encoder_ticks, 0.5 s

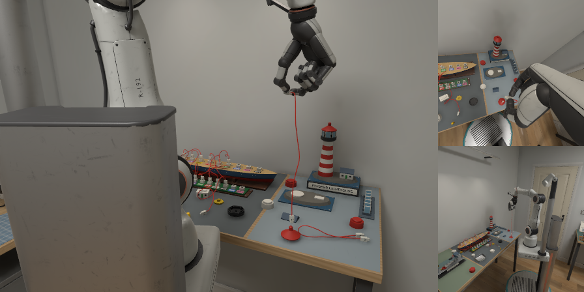R joints 52 -13 102 -21 89 -13, 360 -284 423, -2 40 -92, 45 -81 -37, 0, tips 25 52 154, 26 80 157, 9 63 94, -14 60 83, -31 58 76. Torso joints 554. Base. Camera -491 -192 534, 95 11 -29, 11 -99 -2
2637,1896,3206,1815,3059,1902,0,25,52,154,26,80,157,9,63,94,-14,60,83,-31,58,76,554,0,0,2048

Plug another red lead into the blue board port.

2608,1902,3195,1816,3050,1905,0,25,55,153,27,77,156,9,63,94,-14,60,82,-30,58,76,554,0,0,2048
